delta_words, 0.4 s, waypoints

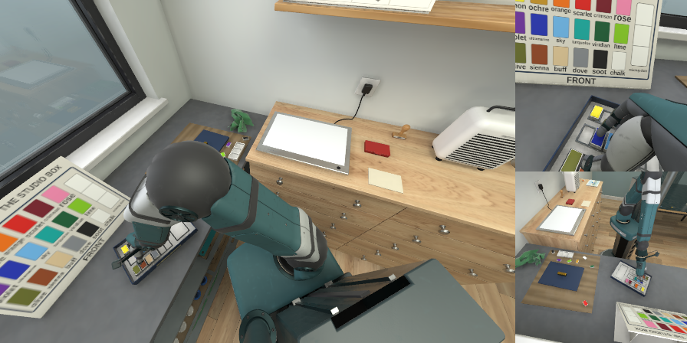R -425 666 111, -26 85 -45, -71 15 69, 20, tips 15 23 124, 15 71 125, 6 44 72. Base. Camera 710, 0 81 59, 100 0 0

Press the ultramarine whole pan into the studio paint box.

R left 1 down 15 away 1 tipaway 0 open 1t500500500i500499500m500500501 B500500500
